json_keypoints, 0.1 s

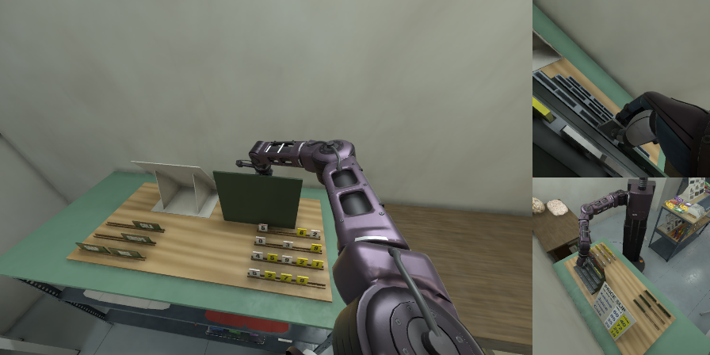R 590 -371 181, -19 16 -97, 70 -67 -24, 0, tips 13 33 104, 20 46 105, 6 46 105, -8 36 47, -18 35 43. Base. Camera 121 -54 683, 63 -46 -63, -59 -81 0
{"arm": {"points": [612.0, -390.1, 297.8, 582.7, -364.1, 183.9, 596.8, -377.7, 179.0], "thumb": [12.9, 33.4, 103.9], "index": [19.8, 46.3, 104.8], "middle": [5.8, 46.1, 104.7], "ring": [-8.3, 35.7, 47.4], "little": [-18.4, 35.3, 42.7]}, "base": [0.0, 0.0, 0.000]}

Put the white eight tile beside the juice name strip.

{"arm": {"points": [608.8, -386.8, 294.7, 579.5, -360.8, 180.8, 593.4, -374.3, 175.9], "thumb": [13.8, 41.2, 100.8], "index": [18.9, 42.1, 103.3], "middle": [5.3, 42.2, 102.9], "ring": [-8.4, 34.9, 48.0], "little": [-18.2, 35.3, 42.7]}, "base": [0.1, 0.1, 0.000]}
